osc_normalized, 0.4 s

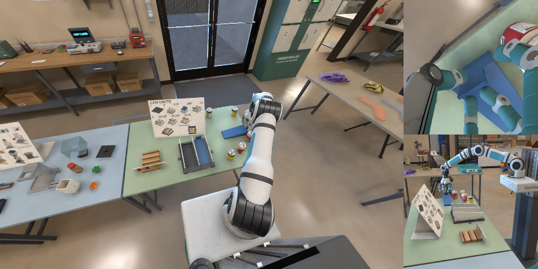R 648 -385 86, 0 0 -100, 2 100 0, 24, tips 0 -20 147, 53 -17 147, 12 16 147, -12 17 147, -53 -17 147. Base. Camera 17 165 879, 61 -16 -77, -26 -97 0

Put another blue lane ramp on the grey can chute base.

[0.001, -0.002, -0.070, 0.000, 0.000, 0.000, 0.70, 0.000, 0.000, 0.000, 0.000, 0.000, 0.000, 0.000, 0.000, 0.000, 0.000, 0.000, 0.000, 0.000, 0.000, 0.000, 0.000, 0.000, 0.000]
